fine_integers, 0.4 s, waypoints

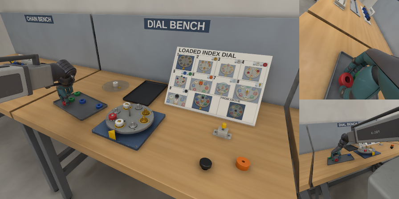R 612 206 31, 0 0 -100, 35 94 0, 29, tips 15 25 121, 24 69 122, 7 69 122, -9 30 75, -17 31 66. Base. Camera 138 -590 494, 74 45 -50, 50 -86 -3
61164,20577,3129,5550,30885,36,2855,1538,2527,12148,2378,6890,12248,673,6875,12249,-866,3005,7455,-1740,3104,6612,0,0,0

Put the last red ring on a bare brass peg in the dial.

61155,20578,5615,5542,30885,32,1381,1531,3227,12044,2349,6639,12203,660,6520,12133,-854,2839,6836,-1594,3057,6105,9,1,0
